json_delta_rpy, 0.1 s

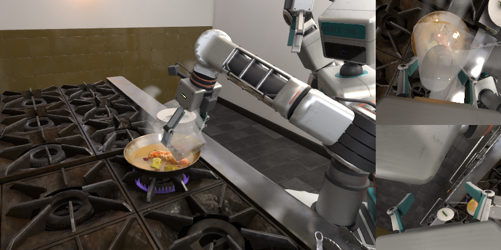R 339 53 327, 0 0 -100, 0 100 0, 144. L 632 407 120, 30 -17 -94, -52 -85 -2, 108. Camera 459 1070 465, 21 -89 -41, -97 -24 3

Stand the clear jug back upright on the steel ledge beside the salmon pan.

{"right": {"position": {"x": 0.1, "y": -0.2, "z": 0.0}}, "left": {"position": {"x": -4.2, "y": 0.2, "z": 1.4}, "rotation": {"roll": -2.2, "pitch": -2.9, "yaw": -0.6}, "grip": 0.69}}
